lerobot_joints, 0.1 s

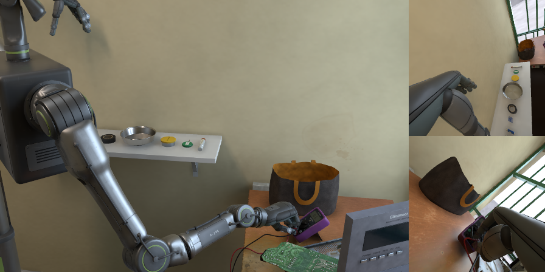R joints 12 21 83 -8 -27 17, 737 -456 49, 53 -26 -81, 84 1 55, 0, tips 12 52 145, 20 67 150, 8 53 75, -12 51 66, -26 50 60. L joints 47 129 133 123 -73 48, 337 369 661, 0 0 -100, -100 0 0, 114, tips 18 13 147, 25 -124 148, 5 -124 149, -15 -125 145, -33 -123 122. Torso joints 793. Camera -230 -1247 889, 55 74 -38, 80 -60 0
{"right_j1.pos": 12.1, "right_j2.pos": 20.9, "right_j3.pos": 83.1, "right_j4.pos": -8.2, "right_j5.pos": -26.9, "right_j6.pos": 17.1, "right_grip.pos": 0, "right_thumb_x.pos": 12.4, "right_thumb_y.pos": 52.2, "right_thumb_z.pos": 144.5, "right_index_x.pos": 20.2, "right_index_y.pos": 67.3, "right_index_z.pos": 149.7, "right_middle_x.pos": 7.8, "right_middle_y.pos": 53.4, "right_middle_z.pos": 74.7, "right_ring_x.pos": -11.7, "right_ring_y.pos": 51.3, "right_ring_z.pos": 66.4, "right_little_x.pos": -26.0, "right_little_y.pos": 49.9, "right_little_z.pos": 60.4, "left_j1.pos": 47.3, "left_j2.pos": 129.2, "left_j3.pos": 133.5, "left_j4.pos": 123.2, "left_j5.pos": -73.4, "left_j6.pos": 48.3, "left_grip.pos": 100, "left_thumb_x.pos": 17.9, "left_thumb_y.pos": 12.6, "left_thumb_z.pos": 147.0, "left_index_x.pos": 25.1, "left_index_y.pos": -124.1, "left_index_z.pos": 148.4, "left_middle_x.pos": 4.8, "left_middle_y.pos": -124.5, "left_middle_z.pos": 149.1, "left_ring_x.pos": -14.9, "left_ring_y.pos": -125.3, "left_ring_z.pos": 144.6, "left_little_x.pos": -33.4, "left_little_y.pos": -123.0, "left_little_z.pos": 122.4, "t1.pos": 792.8}

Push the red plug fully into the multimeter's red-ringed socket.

{"right_j1.pos": 12.0, "right_j2.pos": 19.2, "right_j3.pos": 82.0, "right_j4.pos": -18.4, "right_j5.pos": -27.6, "right_j6.pos": 29.3, "right_grip.pos": 0, "right_thumb_x.pos": 22.7, "right_thumb_y.pos": 82.7, "right_thumb_z.pos": 129.1, "right_index_x.pos": 26.5, "right_index_y.pos": 29.2, "right_index_z.pos": 129.2, "right_middle_x.pos": 7.7, "right_middle_y.pos": 53.2, "right_middle_z.pos": 74.3, "right_ring_x.pos": -12.2, "right_ring_y.pos": 51.2, "right_ring_z.pos": 66.5, "right_little_x.pos": -25.2, "right_little_y.pos": 49.0, "right_little_z.pos": 60.9, "left_j1.pos": 46.9, "left_j2.pos": 129.7, "left_j3.pos": 133.4, "left_j4.pos": 123.4, "left_j5.pos": -72.7, "left_j6.pos": 48.0, "left_grip.pos": 100, "left_thumb_x.pos": 17.9, "left_thumb_y.pos": 12.6, "left_thumb_z.pos": 147.0, "left_index_x.pos": 25.1, "left_index_y.pos": -124.1, "left_index_z.pos": 148.4, "left_middle_x.pos": 4.8, "left_middle_y.pos": -124.5, "left_middle_z.pos": 149.1, "left_ring_x.pos": -14.9, "left_ring_y.pos": -125.3, "left_ring_z.pos": 144.6, "left_little_x.pos": -33.4, "left_little_y.pos": -123.0, "left_little_z.pos": 122.4, "t1.pos": 792.6}
